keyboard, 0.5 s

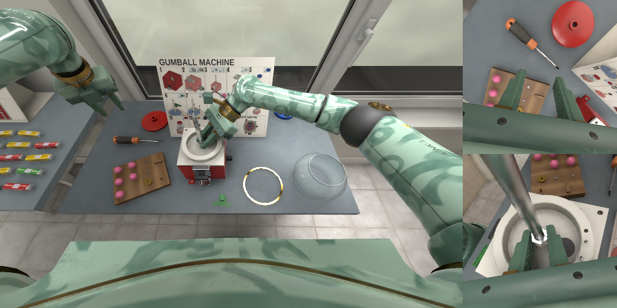R -96 422 291, -67 63 -38, -50 -1 86, 20. L -369 340 360, -10 98 17, 87 0 50, 40. Base. Head 0 60. Camera 558, 0 86 50, 100 0 0

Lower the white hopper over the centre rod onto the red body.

R> f3 x20
